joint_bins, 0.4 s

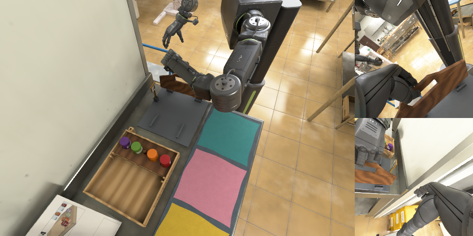R joints 138 12 -139 140 46 -43 124, 378 -29 222, 0 0 -100, 92 39 0, 81, tips 13 -10 103, 18 89 104, 3 90 105, -11 90 102, -24 88 86. L joints 85 65 -100 124 115 -63 -69, 338 165 169, 0 0 -100, 47 88 0, 2, tips 13 -31 104, 18 -47 105, 4 -46 105, -8 -35 48, -18 -34 43. Torso joints 841. Base. Camera 381 839 857, 0 -53 -85, -100 5 -3

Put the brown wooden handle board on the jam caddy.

128 128 128 128 128 128 128 255 128 128 128 128 128 128 128 128 128 128 128 128 128 128 128 128 128 128 128 128 128 128 0 127 128 128 128 128 128 128 128 128 128 128 128 128 127 127 128 128 128 128
